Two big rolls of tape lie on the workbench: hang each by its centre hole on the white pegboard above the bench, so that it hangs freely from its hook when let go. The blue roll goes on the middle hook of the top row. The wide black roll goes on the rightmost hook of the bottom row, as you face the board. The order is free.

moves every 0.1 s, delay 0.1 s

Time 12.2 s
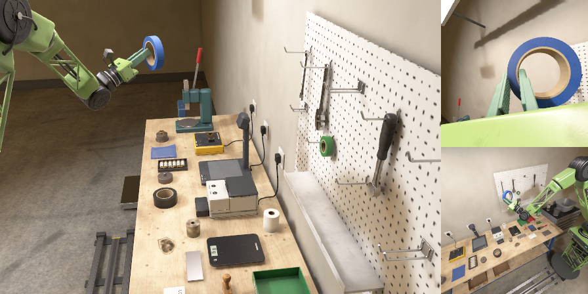C527 R445583595573456552555491417018e379536477

B454488424
B456485426
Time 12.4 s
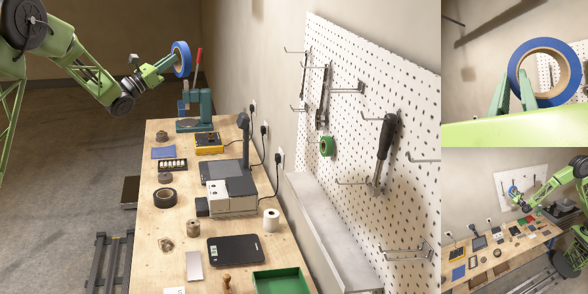C527 R472584574578456544545491411018e392536463

R500500500 B459484429
B464484435
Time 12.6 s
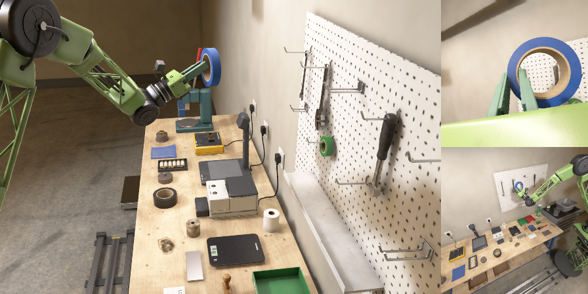C527 R497583548583456535534491407018e405536448

B469484443
B475485452
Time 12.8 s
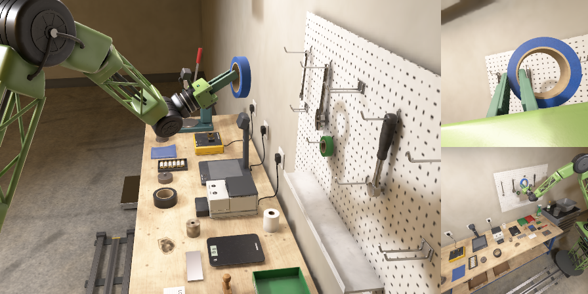C527 R517583524586455526525491404018e416536434

B482488462
B489492475
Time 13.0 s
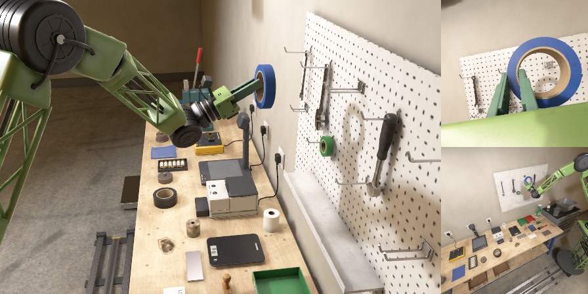C527 R532583505587456520517491402018e424536423

B495496488
hold
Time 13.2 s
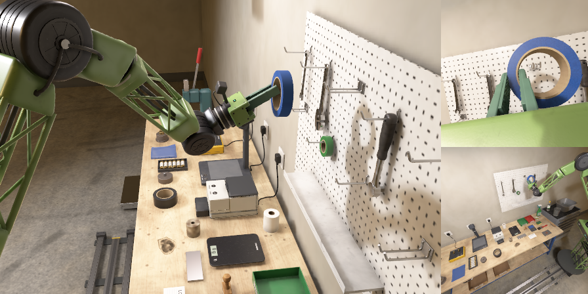C527 R540583494588456516513491401018e428536416

hold
hold
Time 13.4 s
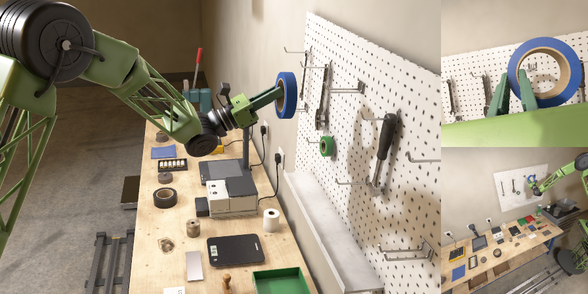C527 R541583493588456515513491401018e428536416

hold
R509499501
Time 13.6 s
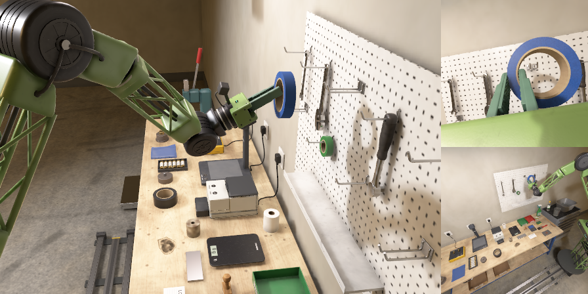C527 R540583493588456515513491401018e428536416

R518499502
R528500503
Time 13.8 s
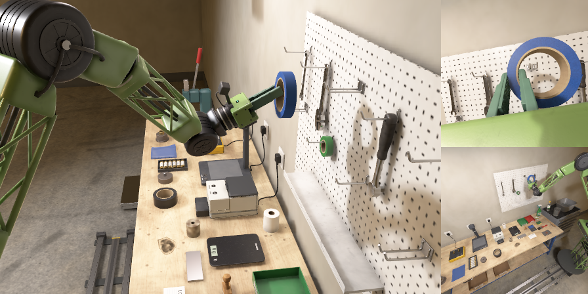C527 R541583493588456515513491401018e429536416

R532498502500499500500
R533498503
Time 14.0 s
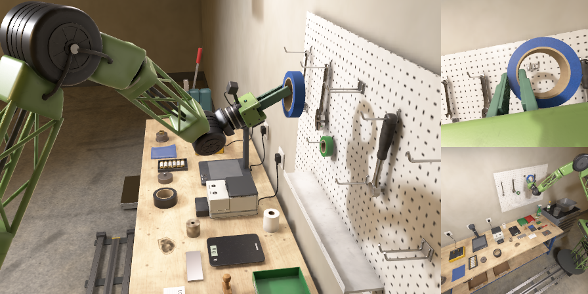C527 R547583494588456515512491401018e432538417

R533500503
R533500504
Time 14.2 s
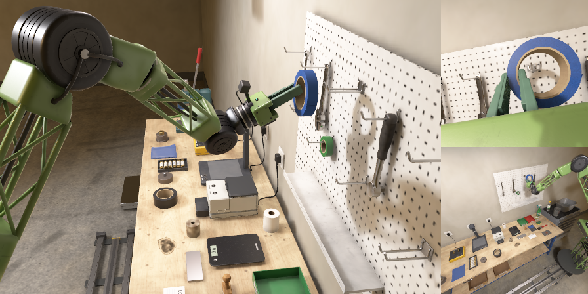C527 R555583494588456516513491401018e436540417

R532500504
R529500503
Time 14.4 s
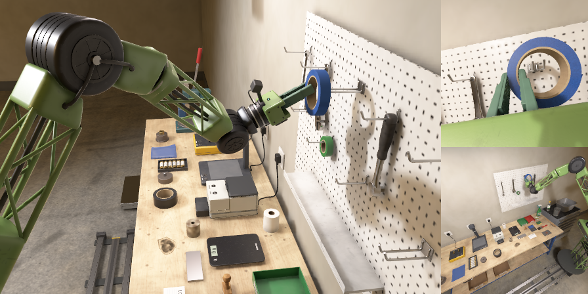C527 R562583495588456516513491401018e441543418

R525502503
R517508502
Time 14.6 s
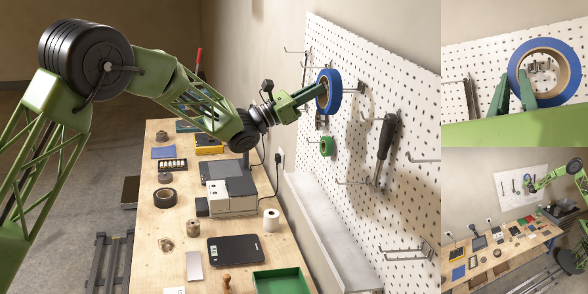C527 R569583496588456516513491401018e445546419

R509513501
R504514501
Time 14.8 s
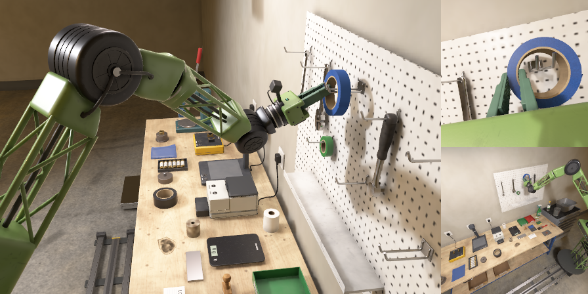C527 R573584497588456516513491401018e448548420

R501512500
R500509500
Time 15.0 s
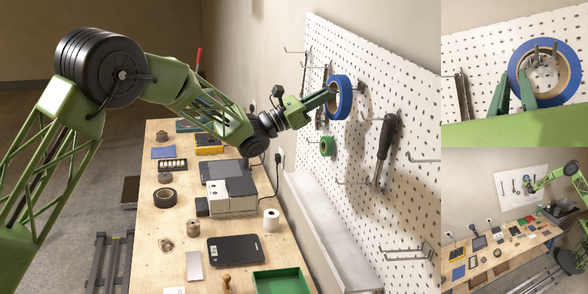C527 R574588497588456516513491401018e449550421

R500506500
R500503500
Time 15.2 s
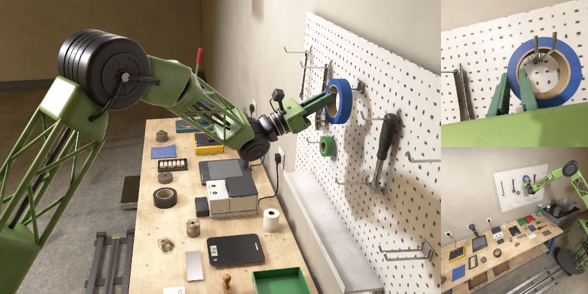C527 R574590497588456516513491401018e450551422

hold
hold
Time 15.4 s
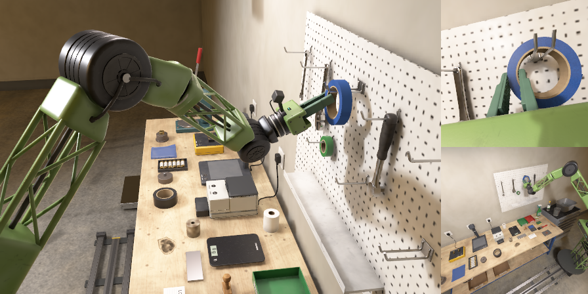C527 R574590497588455516513491401018e450551422

R500500500500500500500
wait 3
R500500501500500500520
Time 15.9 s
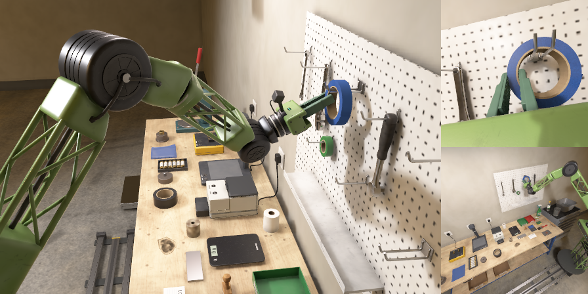C527 R574590497588456516513491401018e450551422

hold
R500500500
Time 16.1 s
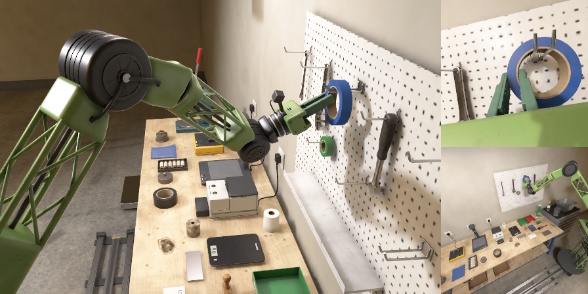C527 R574590497588456516513491401021e450551422

hold
R499500499
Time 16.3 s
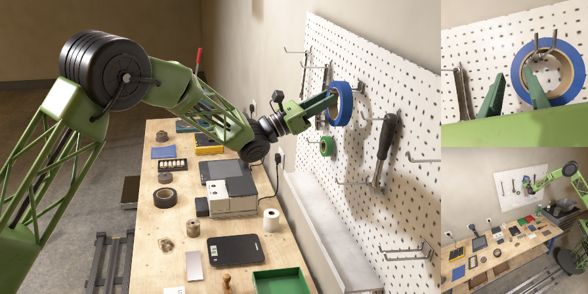C527 R574590497588456516513491401038e450551422

R488502499
R474505498501499501500
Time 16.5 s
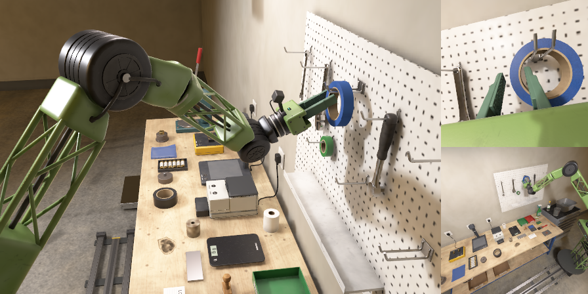C527 R574590497588456516513491401038e450551422

R460508498
R452513499500500501506
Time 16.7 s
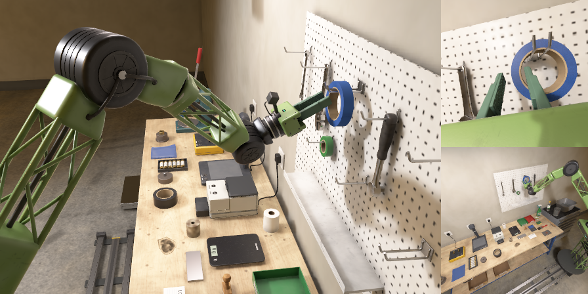C527 R568591496588456516514491401038e447549421

R453522506498499507500
R458530512496498514500
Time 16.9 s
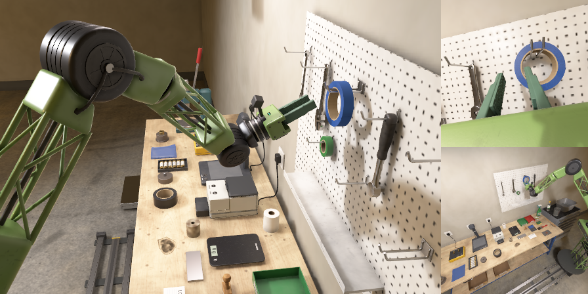C527 R558594496589457517514491401039e442546422

R464534516495498517500
R469537519495497518500
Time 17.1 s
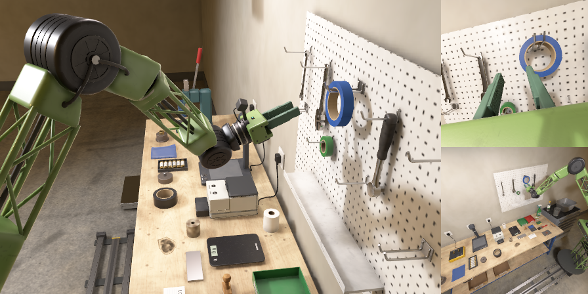C527 R549600498592466519517490402044e436543422

R473537520495497519500
R474534518495497519500
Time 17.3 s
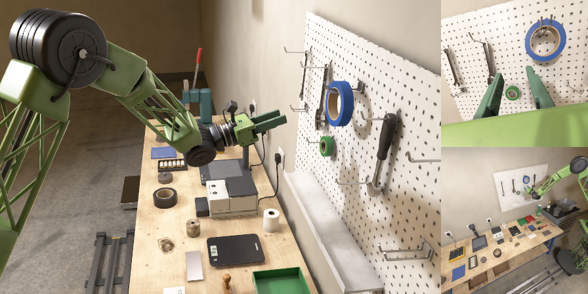C527 R542608502595479522520489403044e431541423

R476534518495497519500
R477535518494497519500
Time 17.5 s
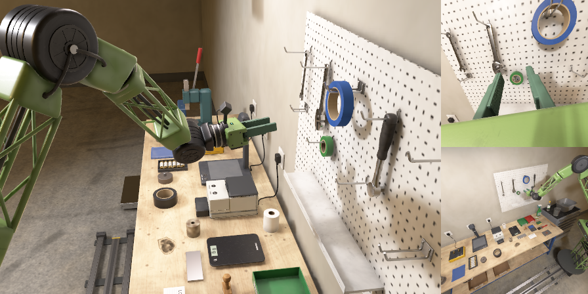C527 R536616506597493525524488404044e426539424

R478535518494497520500
R478533518495496519500
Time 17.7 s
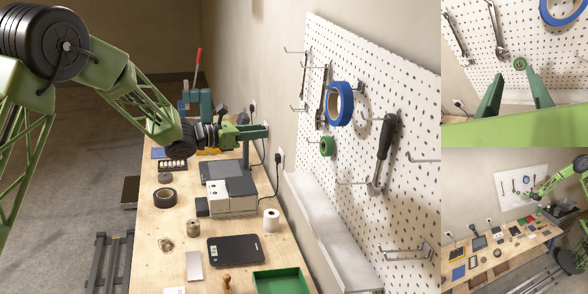C527 R531624510596508527528488405044e423538424

R478533518495496519500
R479534518495497519500
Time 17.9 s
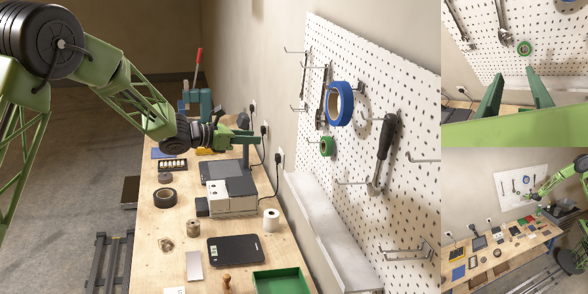C527 R526631514593522529532488406044e421538425

R478534518495497519500
R477534518495497519500
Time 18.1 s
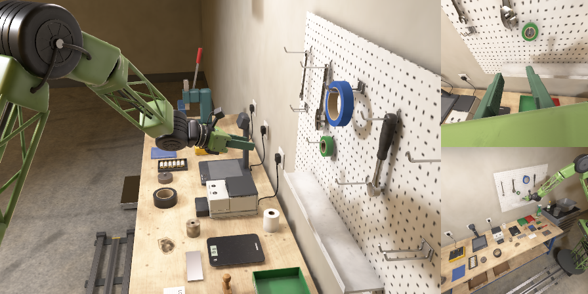C527 R522638518588536530536489407044e420538426

R478533518495497519500
R479533518495497518500
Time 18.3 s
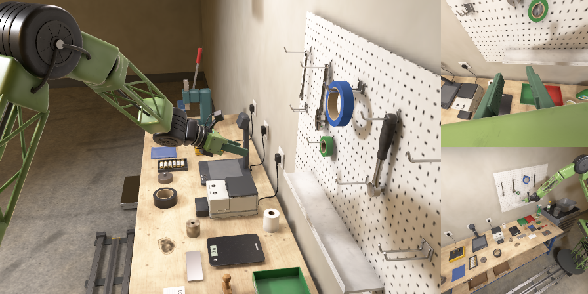C527 R516646522582549530539491408044e419539428

R479531517496497516500
R480528516496497515500
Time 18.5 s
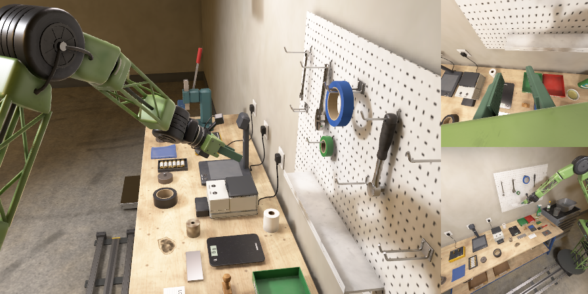C527 R512653526574561530542493409044e420541430

R481526515496497514500
R481528516497497513500
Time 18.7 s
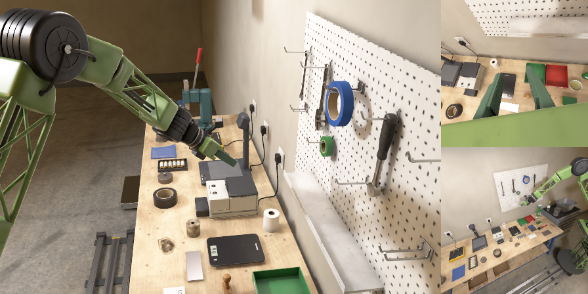C527 R507659529566569529544495411044e420543433

R481529517497498513500
R481527515497498513500
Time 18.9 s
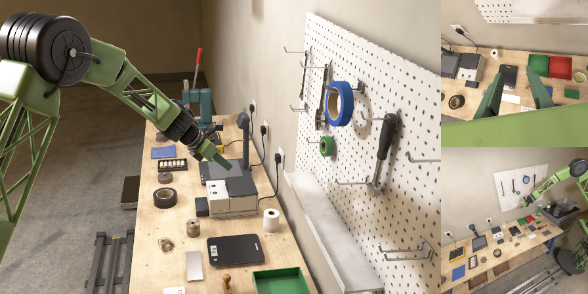C527 R503665533559576529547497412044e421545436

R485522512497498510500
R490515508498499506500
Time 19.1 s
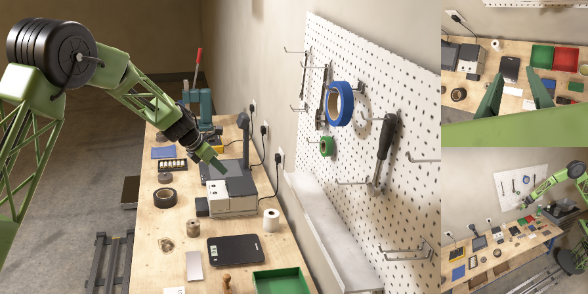C527 R499671536551582527548500412044e422548439

R495507504
hold
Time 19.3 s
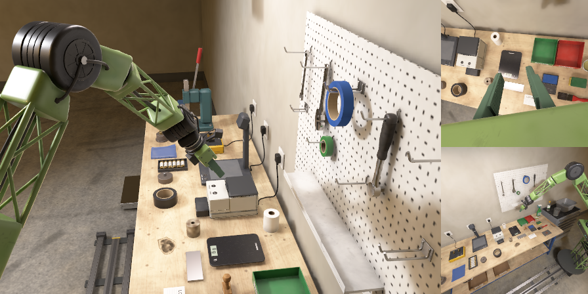C527 R497674538547584526549500413044e423550442

hold
R500500500
